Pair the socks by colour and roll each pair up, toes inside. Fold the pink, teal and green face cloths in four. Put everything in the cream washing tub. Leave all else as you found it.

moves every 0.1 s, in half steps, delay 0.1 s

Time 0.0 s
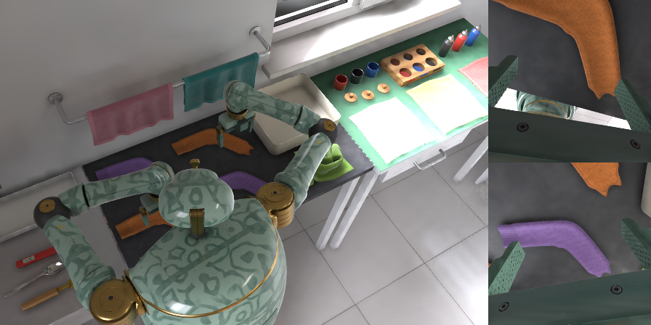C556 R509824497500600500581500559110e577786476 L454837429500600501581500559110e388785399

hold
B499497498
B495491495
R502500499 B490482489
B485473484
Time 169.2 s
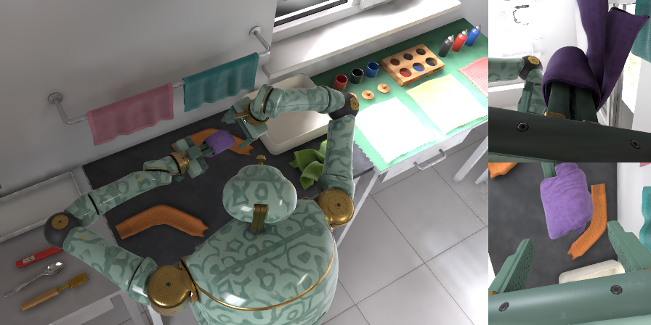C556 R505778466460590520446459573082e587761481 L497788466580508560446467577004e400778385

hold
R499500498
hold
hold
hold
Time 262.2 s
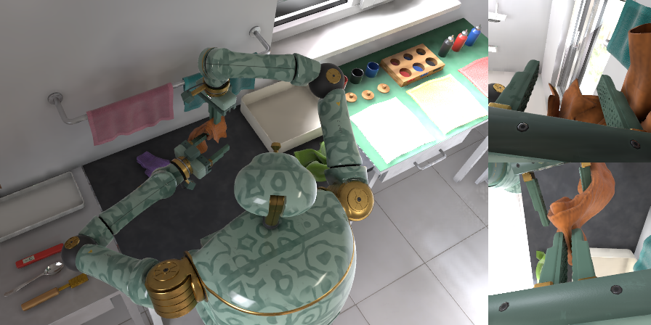C556 R493762465500600500430500571007e565721468 L496786467571495570430500571066e410789374

R497516503
R496514506
R495512508
R493512509
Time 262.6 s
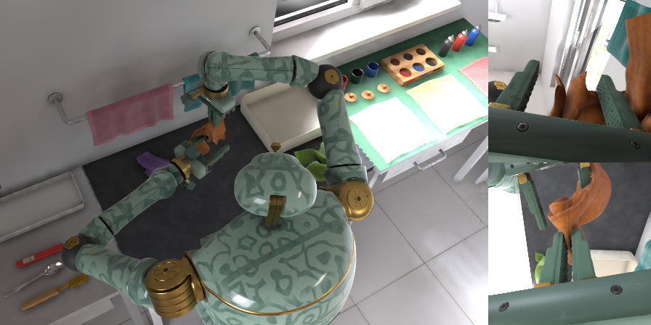C556 R492766466500600500430500571007e564723469 L496786467571495570430500571066e410789374

R490512508
R490512508
R492512507
R494510507
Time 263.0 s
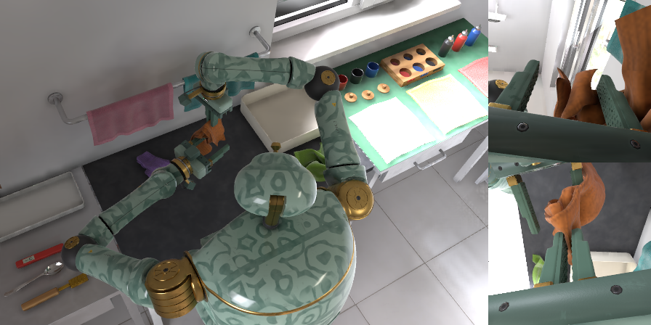C556 R490769468500600500430500571007e563725469 L496786467571495570430500571066e410789374

R497508503
R499504503
R500500500
hold
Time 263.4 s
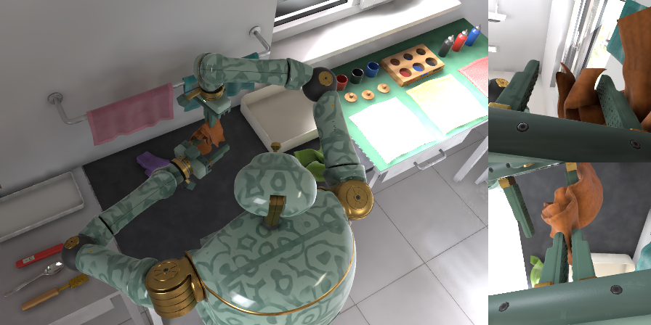C556 R489770469500600500430500571007e562727470 L496786467571495570430500571066e410789374

hold
L501500497500500500495
R498498501
R497500503 L500498500500500500494
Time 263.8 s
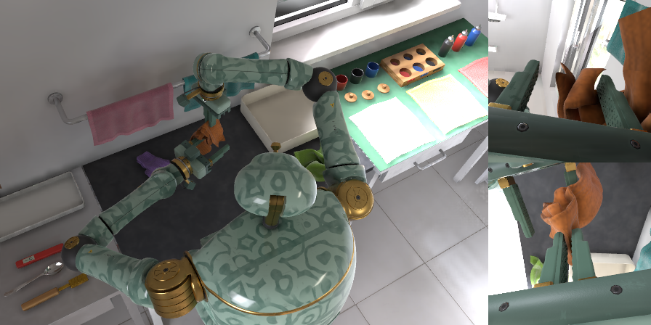C556 R489770469500600500430500571007e562727470 L496786467571495570430500571061e410789374

R497500503 L500498500
R497500503 L500498500500500500495
R497500503502500499500
R497500503 L501500497500500500490
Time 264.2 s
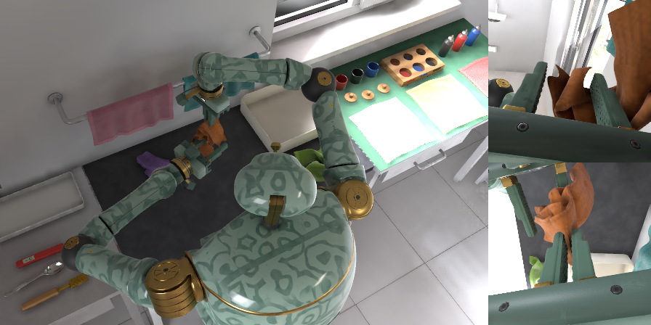C556 R489770470500600500430500571007e561727470 L496786467571495570430500571050e410789374

R500500500 L501500497500500500490
R503500497 L502500499500500500493
R504500494
R504500494 L500498500500500500490
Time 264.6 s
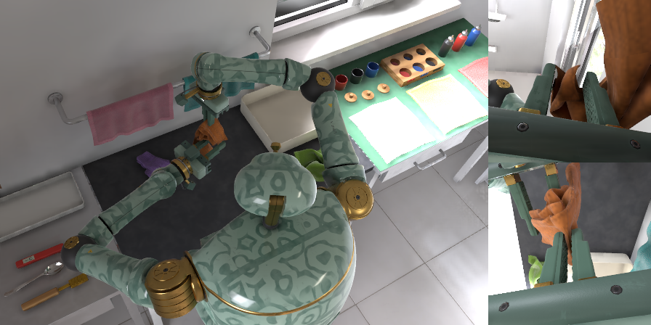C556 R488771471500600501430500571007e561727470 L496786467571495570430500571033e410789374

R505502496 L499498498500500500490
L499500498500500500493
R505502496
R504500494 L502498499501500502493
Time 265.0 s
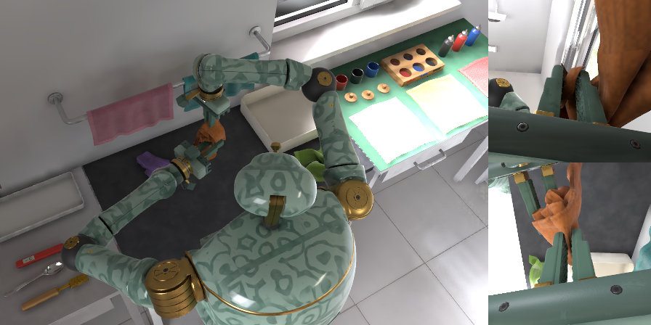C556 R489771470500600501430499571007e561727470 L496786467571495570430501571016e410789374

R504500494 L502498499
R503500497 L500498500500500500495
R503502497
R505502496
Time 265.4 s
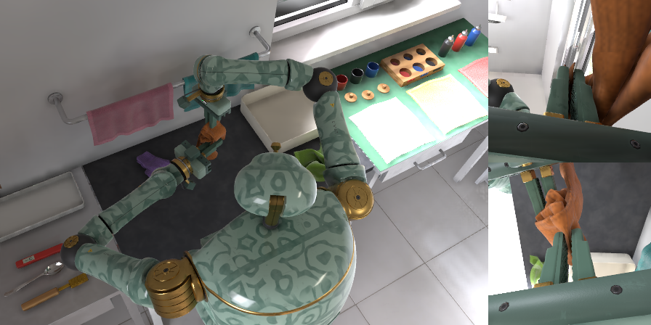C556 R490771469500600501430499571007e562727470 L496786467571495570430500571005e410788374

R503500497
hold
hold
hold
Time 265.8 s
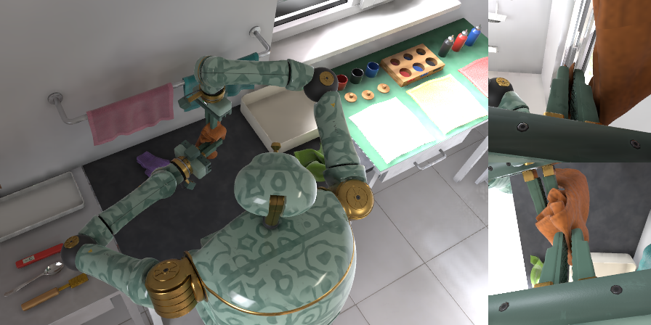C556 R490772469500600501430500571007e563727470 L496786467571495570430500571005e410789374

hold
hold
hold
hold
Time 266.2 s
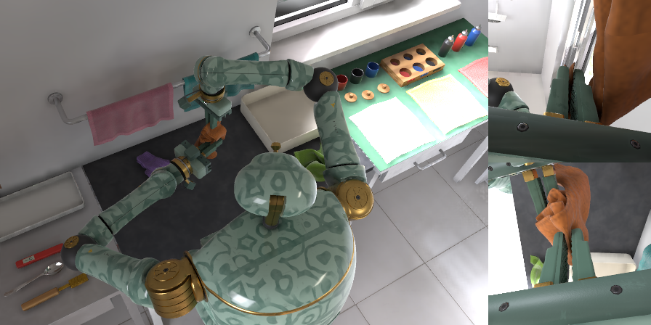C556 R490772469500600501430500571007e562727470 L496786467571495570430500571005e410789374

hold
hold
hold
hold
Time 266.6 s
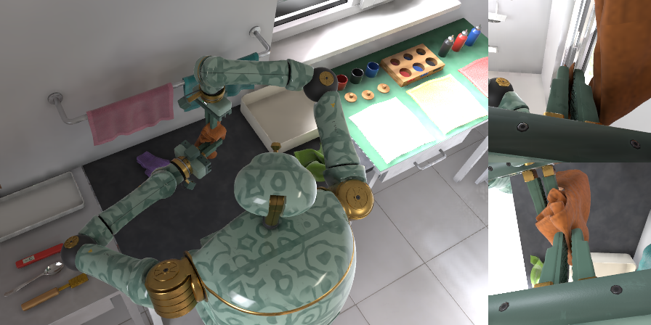C556 R490772469500600501430500571007e562727470 L496786467571495570430500571005e410789374

hold
hold
hold
hold
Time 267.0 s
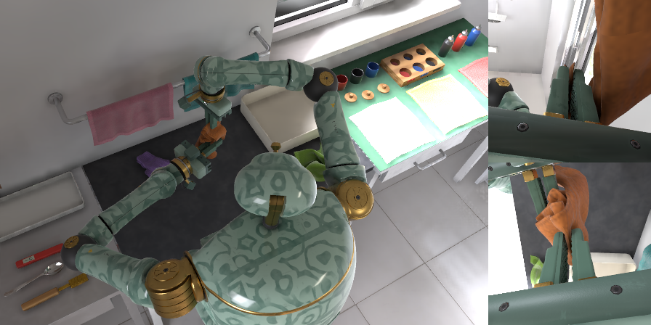C556 R490772469500600501430500571007e562727470 L496786467571495570430500571005e410789374

hold
hold
hold
hold
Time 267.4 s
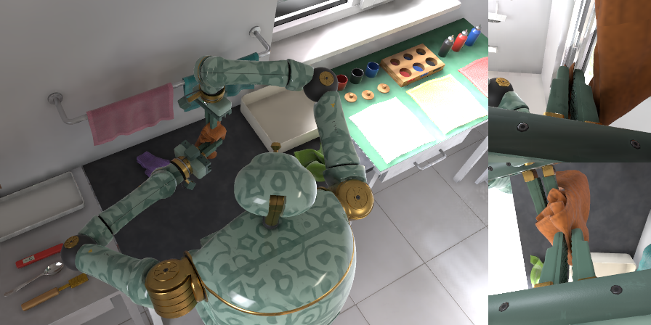C556 R490772469500600501430500571007e562727470 L496786467571495570430500571005e410789374

hold
hold
hold
hold
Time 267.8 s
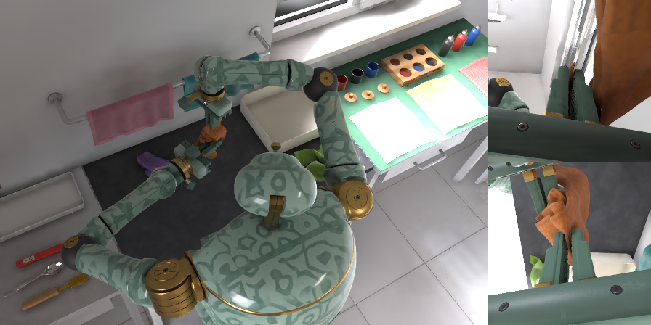C556 R490772469500600501430500571007e562727470 L496786467571495570430500571005e410789374

hold
hold
hold
hold
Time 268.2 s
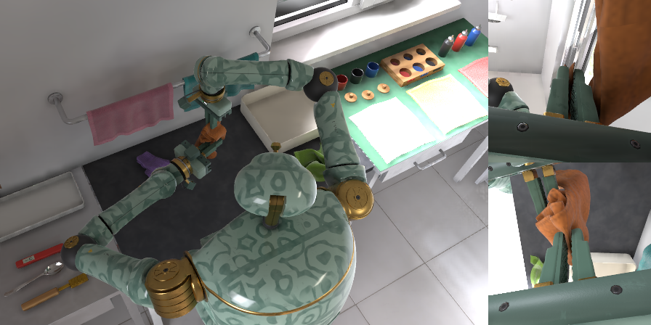C556 R490772469500600501430500571007e562727470 L496786467571495570430500571005e410789374

hold
hold
R498500501
R493500505
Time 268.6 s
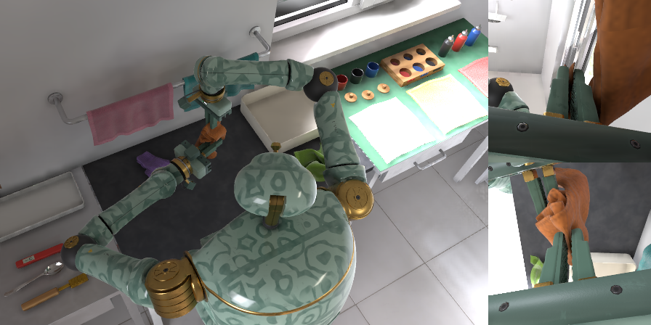C556 R490772469500600501430500571007e562727470 L496786467571495570430500571005e410789374

R488502509498500501500
R485504510
R483506511
R485510512
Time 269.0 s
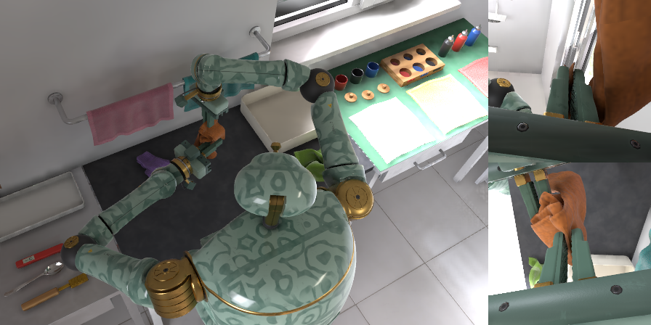C556 R487773471500600500430500571007e560728470 L496786467571495570430500571005e410789374

R487512511
R489514511
R490512508
R493508505500500500507
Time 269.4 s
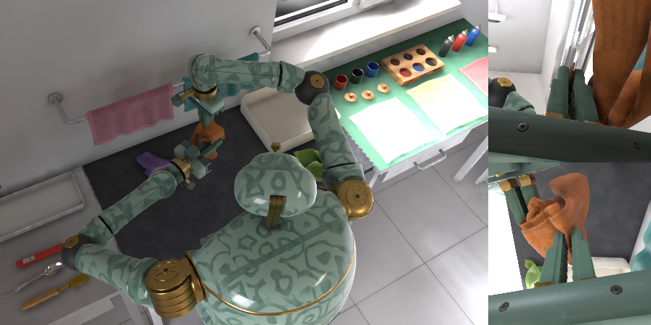C556 R485775473500600500430500571007e557730470 L496786467571495570430500571005e410789374

R494502502
R498500501
hold
R500500500500500500509
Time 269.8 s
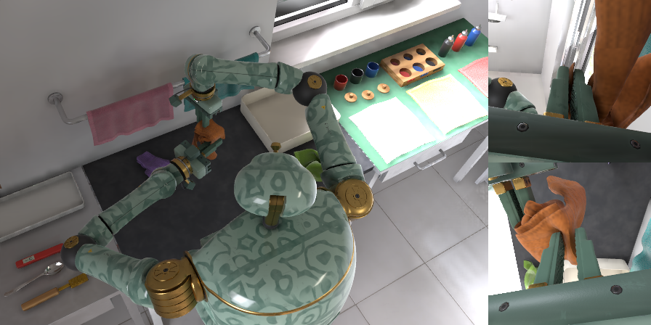C556 R484776474500600500430500571014e556731470 L496786467571495570430500571005e410789374

hold
R500498500501500502508
R507492502500500506500
R513484501500500511508
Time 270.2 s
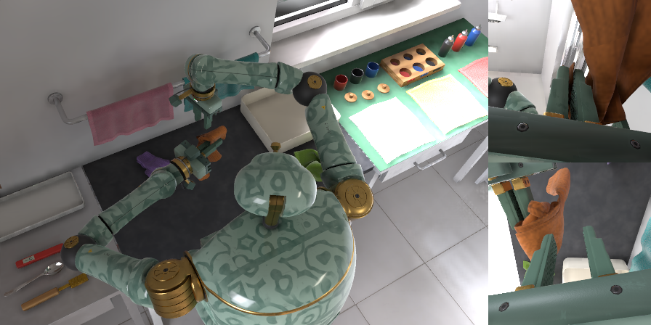C556 R484776474499600500430500571031e556731470 L496786467571495570430500571005e410789374

R520476503500500517500
R525468503500500522510
R531468503499498524500
R537474503499496526513
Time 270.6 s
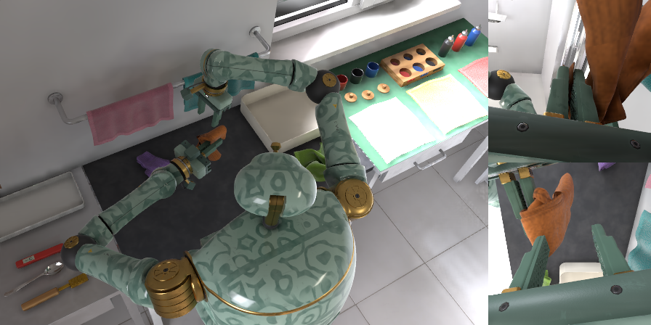C556 R488771475486599500430490571049e565732472 L496786467571495570430500571005e410789374

R546484504497496527500
R554490501495496527515
R558492501495496527500
R558492499495496527507
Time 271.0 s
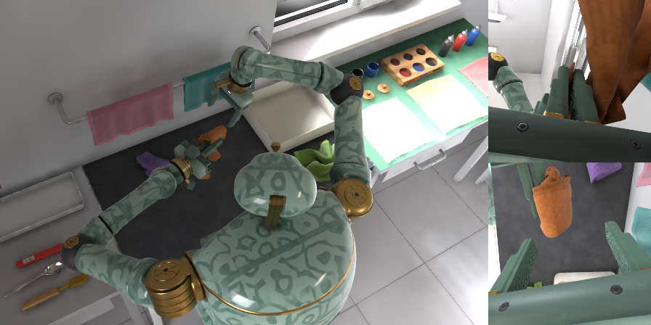C556 R498768475467594497431478569077e583737475 L496786467571495570430500571005e410789374

R549494499496496523500
R536496499498496516500
R517498500
hold
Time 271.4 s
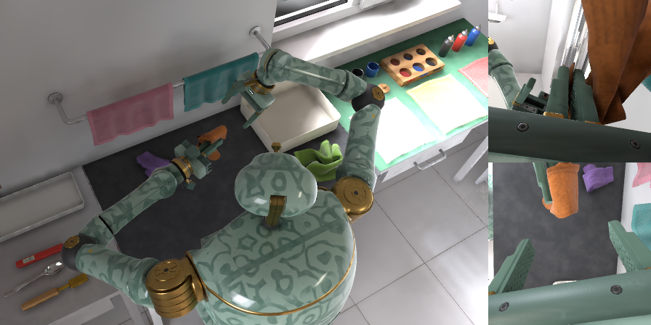C556 R507767475453588495433469568084e600744474 L496786467571495570430500571005e410789374

hold
hold
R502500499
L501500497490500491500
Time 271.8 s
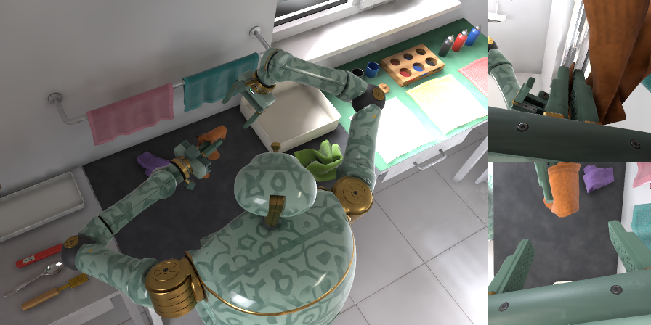C556 R507767475453588494433469568084e601745474 L496786467571495570430500571005e410789374

L499500498465502464500
L500498500444504442500
L500500500434506433500
L500500500431506432500
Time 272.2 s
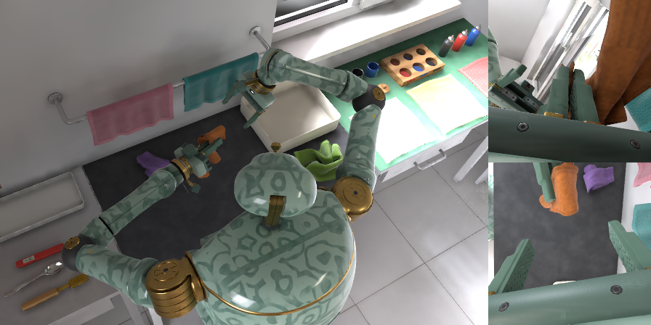C556 R507767475454588494433469568084e601745474 L496786467571495570437539567005e410789374

L500500500431504432500
L500498500431504432500
L501500497431506432500
L501500497443506445500
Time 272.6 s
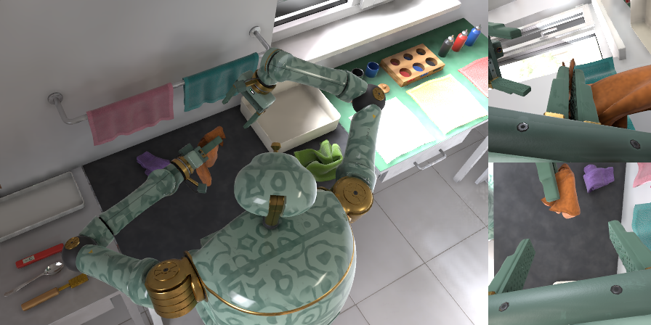C556 R507767475454588494433469568084e601745474 L496786467571495570473590535005e410790374

L500500500469502469500
L500498500
hold
hold
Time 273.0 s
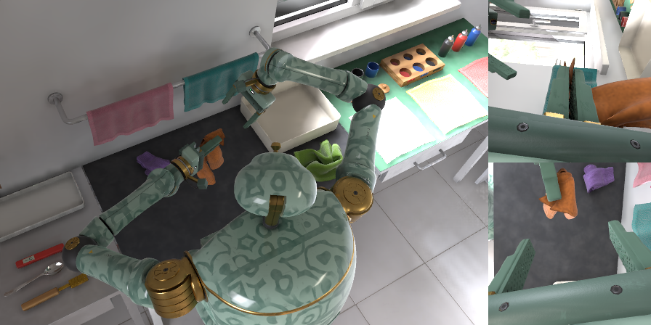C556 R507767475454588494433469568084e601745474 L496786467571495570492598516005e410790374

hold
hold
hold
hold
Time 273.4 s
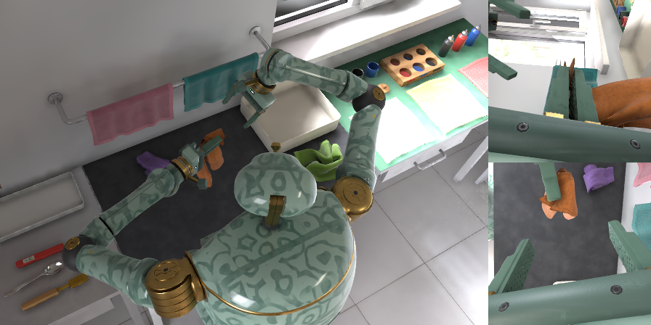C556 R507767475454588494433469568084e601745474 L496786467571495570492598516005e410790374

hold
hold
hold
hold
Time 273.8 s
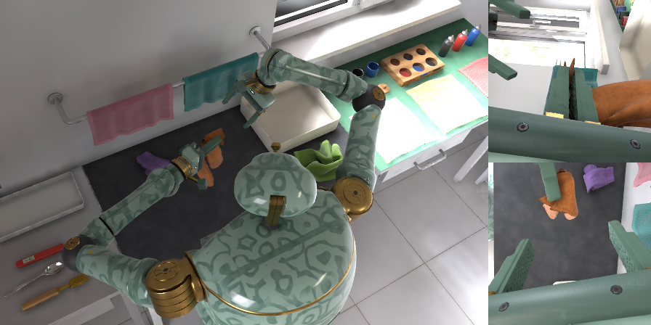C556 R507767475454588494433469568084e601745474 L496786467571495570492598516005e410790374

hold
hold
hold
hold
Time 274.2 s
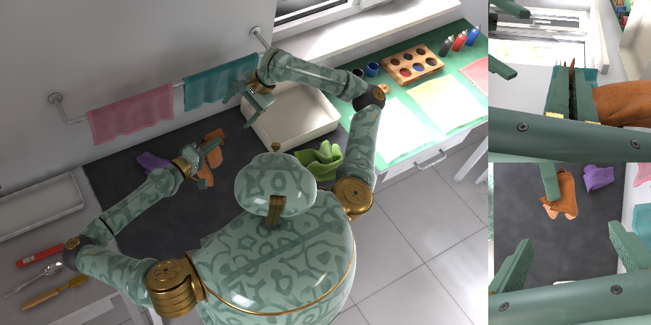C556 R507767475454588494433469568084e601745474 L496786467571495570492598516005e410790374

hold
hold
R502500499498500501497
R503502501496500501500
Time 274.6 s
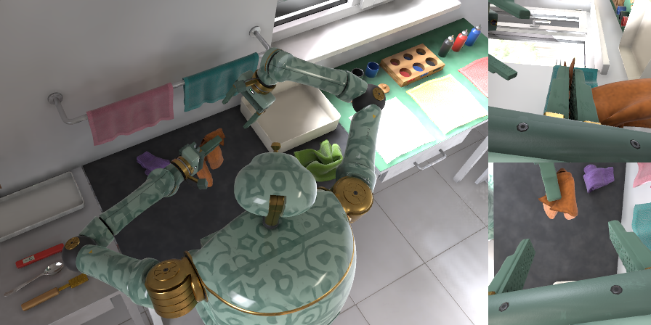C556 R507767475454588494433469568084e601745474 L496786467571495570492598516005e410790374

R504506505493498503496
R507512508486496508500
R511518511480496510493
R514522514476494509500
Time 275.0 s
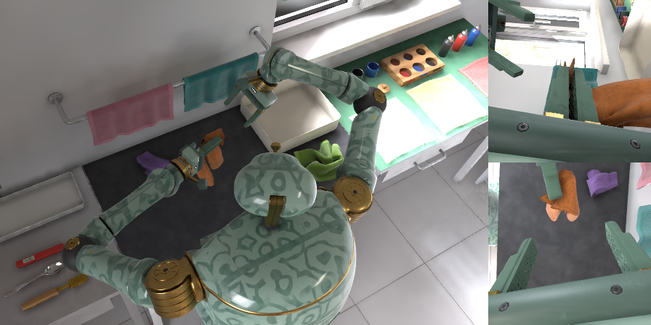C556 R508769477450586486433472569070e602747474 L496786467571495570492598516005e410790374

R515526516472494511493
R515528516470494511500
R515530516468494512495
R511534513471494513500
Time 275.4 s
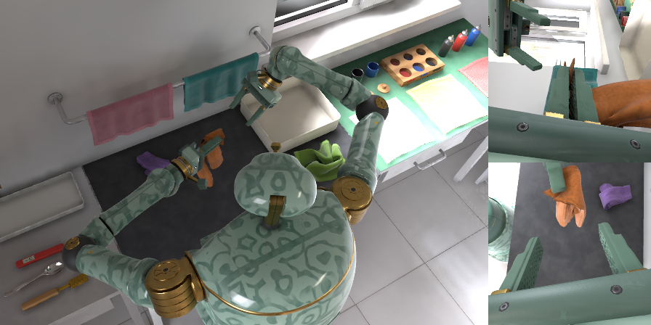C556 R511775480445577467432481571059e606755473 L496786467571495570492598516005e410790374

R505540509471494513496
R501548502473496513500
R497556497473498514497
R493560494473498514500
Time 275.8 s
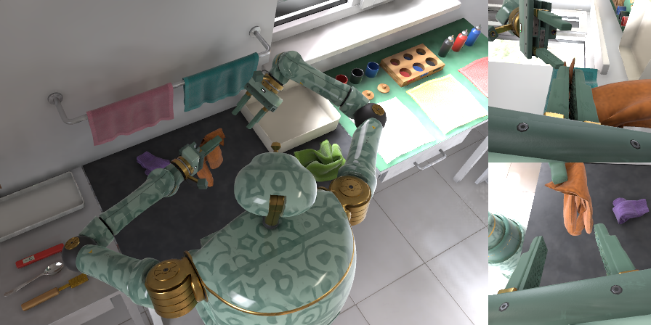C556 R512784482440563451431489571052e607763473 L496786467571495570492598516005e410790374

R493560494473498514496
R491560493473498514500
R491560493475498514500e480576486
R492554495477498513500e472586483
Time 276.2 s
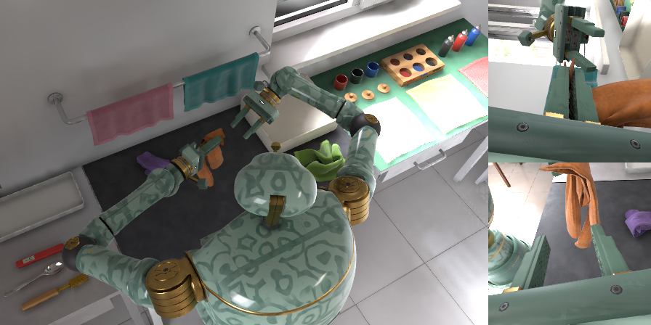C556 R510797481435545439430496572048e606774471 L496786467571495570492598516005e410790374

R494546496480498510496e472580478
R497532497486500508500e478558483
R499522498491500505500e486538486
R499512498
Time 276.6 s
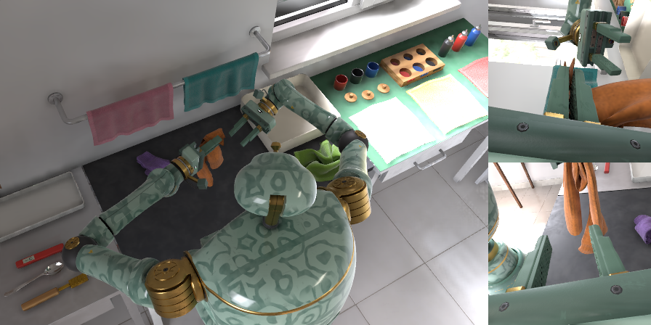C556 R509805480432532434430500571044e600789467 L496786467571495570492598516005e410790374

R499502498498500501500
hold
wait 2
R493502494
R484504487502500499496e492514495
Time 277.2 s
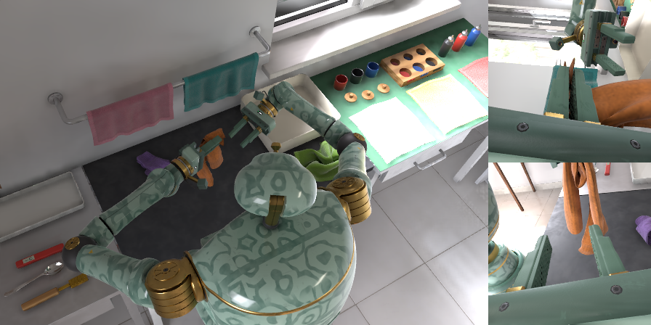C556 R509806480432530433430500571044e600792467 L496786467571495570492598516005e410790374

R474506478
R468508474
R468510472
R468510472
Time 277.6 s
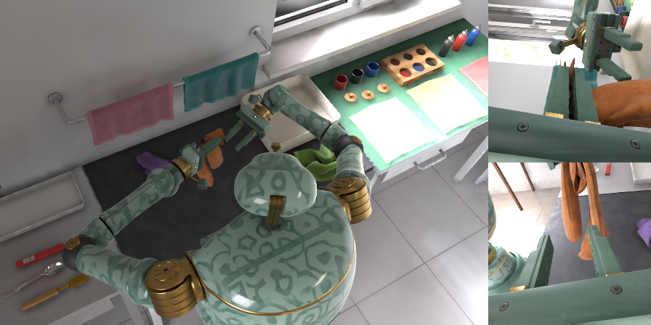C556 R504808476432531433430500571040e597794466 L496786467571495570492598516005e410790374

R470510473
R473510474
R475512473
R477512473
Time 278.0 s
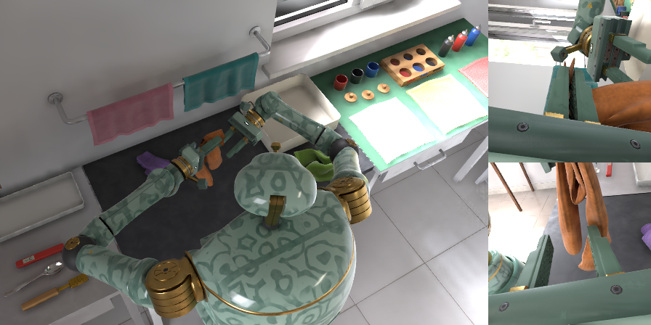C556 R498810471432531433430500571040e594797465 L496786467571495570492598516005e410790374

R477510474
R478510476500500500493
R482510481
R486506486
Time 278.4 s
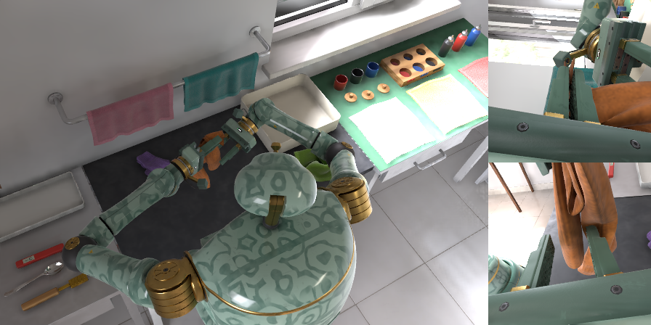C556 R493813465432531433430500571033e592800463 L496786467571495570492598516005e410790374

hold
R499500496
hold
R502500499500500500491
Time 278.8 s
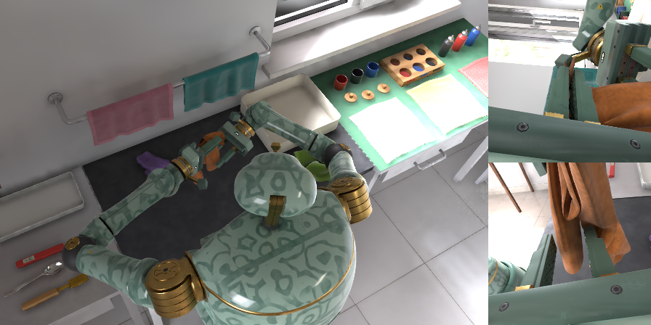C556 R491814464432531433430500571033e591801463 L496786467571495570492598516005e410790374

hold
hold
hold
hold
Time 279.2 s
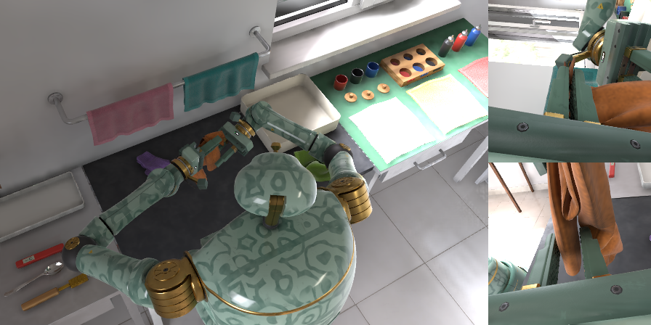C556 R491814464432531433430500571024e591801463 L496786467571495570492598516005e410790374

hold
hold
hold
hold
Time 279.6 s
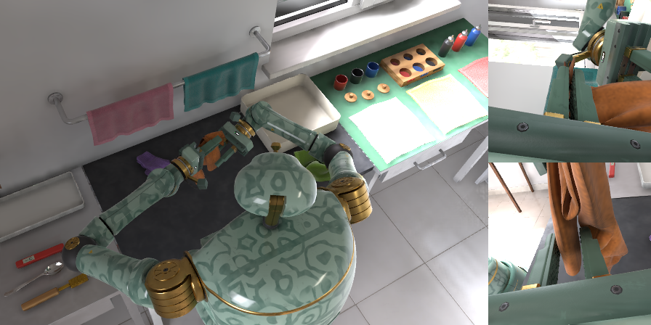C556 R491814464432531433430500571024e591801463 L496786467571495570492598516005e410790374

R499498498
hold
hold
hold
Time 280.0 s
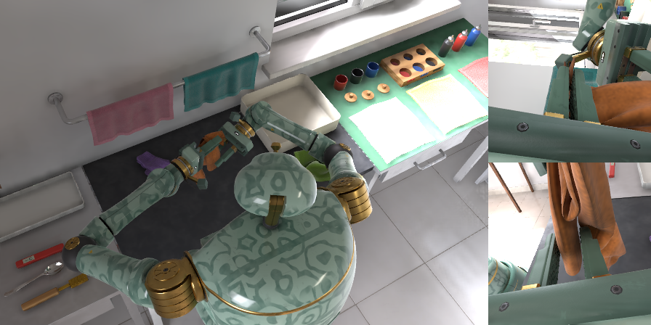C556 R491814463432531433430500571024e591801463 L496786467571495570492598516005e410790374

hold
hold
hold
hold
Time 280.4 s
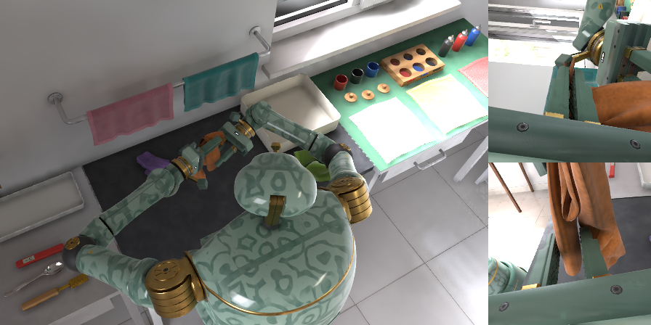C556 R491814463432531433430500571024e591801463 L496786467571495570492598516005e410790374

hold
hold
hold
hold
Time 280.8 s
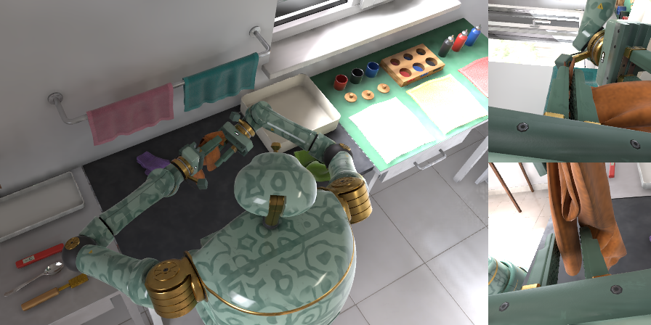C556 R491814463432531433430500571024e591801463 L496786467571495570492598516005e410790374

hold
hold
hold
hold
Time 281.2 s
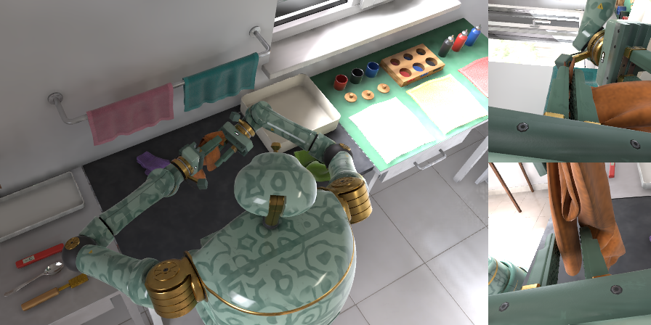C556 R491814463432531433430500571024e591801463 L496786467571495570492598516005e410790374

hold
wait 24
R500500500500500500490
hold
hold
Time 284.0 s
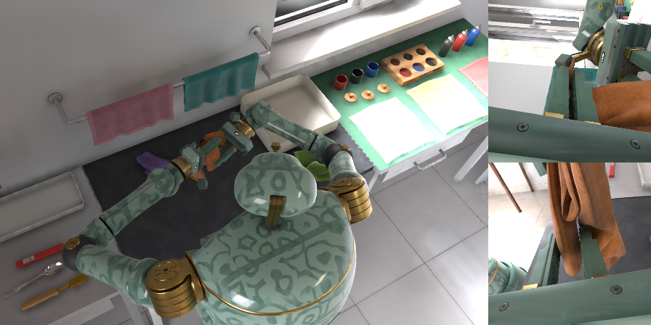C556 R491814464432531433430500571013e591801463 L496786467571495570492598516005e410790374

hold
R502498499500500500493
hold
hold
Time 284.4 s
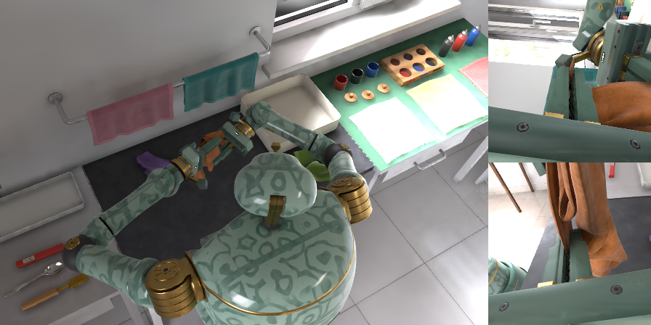C556 R491814464433531433430500571004e591801463 L496786467571495570492598516005e410790374

hold
R499500498500500500495
hold
hold
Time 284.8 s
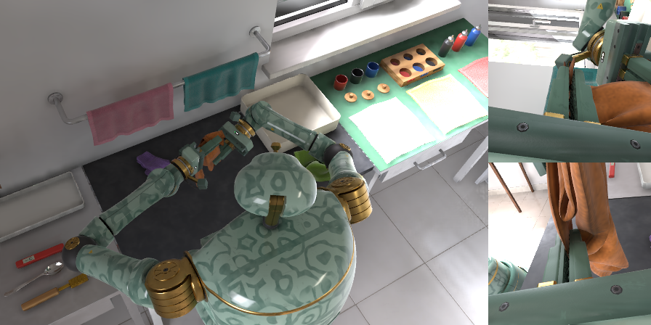C556 R491814464432531433430500571003e591801463 L496786467571495570492598516005e410790374

hold
hold
hold
hold
